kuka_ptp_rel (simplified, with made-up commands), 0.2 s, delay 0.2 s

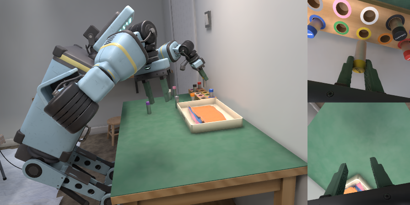R joints 143 79 -72 121 103 -115 -17, 398 -407 986, 14 -7 -99, -87 47 -16, 45. L joints 136 24 -89 68 -104 77 -134, 736 164 920, 48 0 -88, 0 100 0, 22. Torso joints 266. Base. Camera 331 -1109 1178, 7 96 -27, 99 -10 -11

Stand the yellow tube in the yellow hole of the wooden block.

L: PTP_REL {A1 -0.40, A2 0.10, A3 -0.19, A4 0.24, A5 -0.28, A6 -0.41, A7 0.26}
L: GRIP(17.7)
